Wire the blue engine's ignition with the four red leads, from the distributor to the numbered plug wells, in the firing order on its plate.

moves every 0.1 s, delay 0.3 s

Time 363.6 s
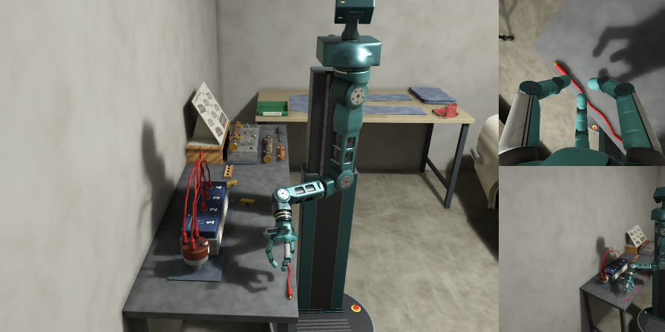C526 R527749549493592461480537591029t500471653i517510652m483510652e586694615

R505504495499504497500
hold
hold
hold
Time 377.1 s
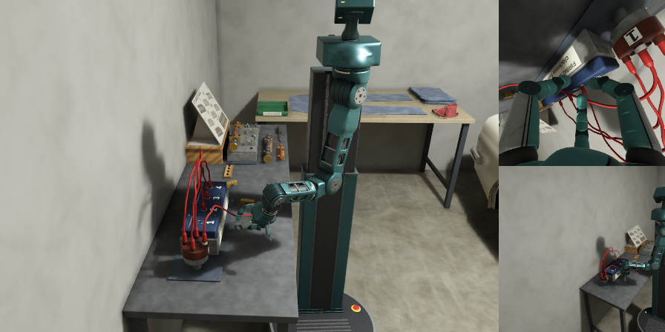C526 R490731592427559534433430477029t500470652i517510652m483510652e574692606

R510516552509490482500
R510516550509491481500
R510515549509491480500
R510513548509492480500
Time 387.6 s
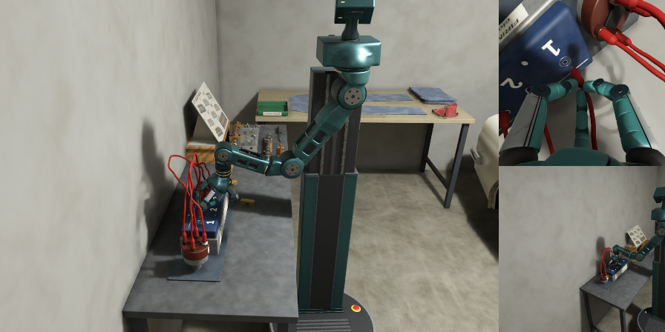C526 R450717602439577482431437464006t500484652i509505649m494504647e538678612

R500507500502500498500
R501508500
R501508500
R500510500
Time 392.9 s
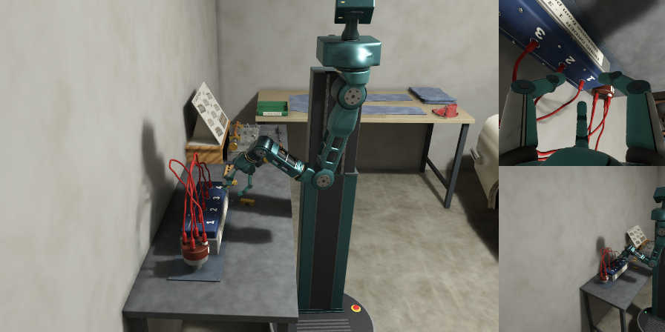C526 R480707621453588490529504404059t500462652i533519652m467519652e568691614

hold
R501499501501499501500
R500500500
hold
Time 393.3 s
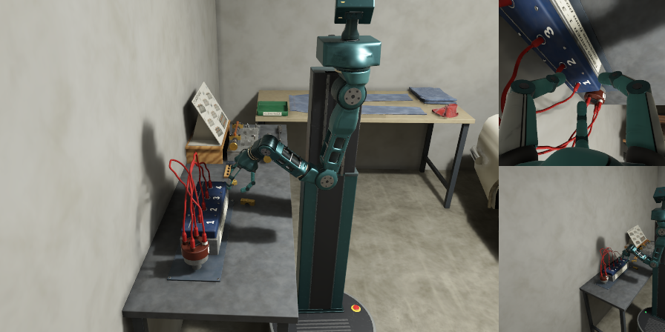C526 R483706622455589493541514410059t500462652i533519652m467519652e572692614

hold
hold
hold
hold
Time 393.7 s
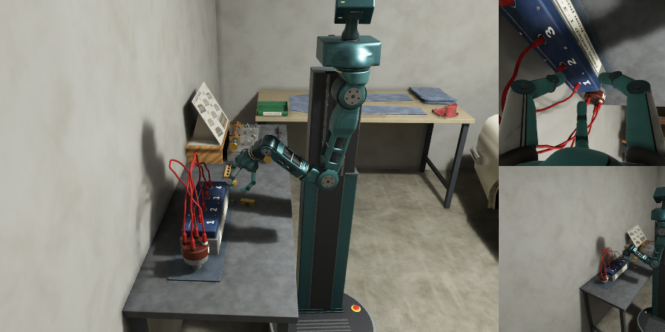C526 R483706623454589493542515410059t500462652i533519652m467519652e572692614

hold
hold
hold
hold
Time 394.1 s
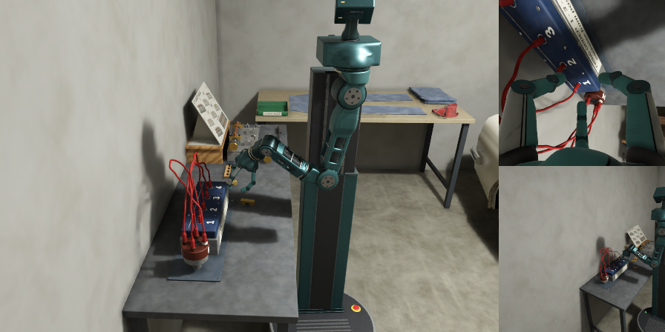C526 R483706623454589493541515410059t500462652i533519652m467519652e572692614

hold
hold
hold
hold
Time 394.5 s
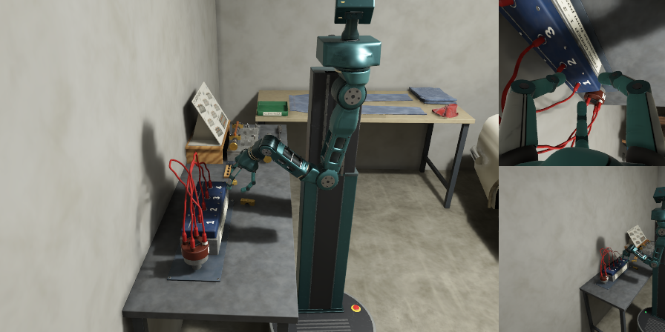C526 R483706623454589493541515410059t500462652i533519652m467519652e572692614

done
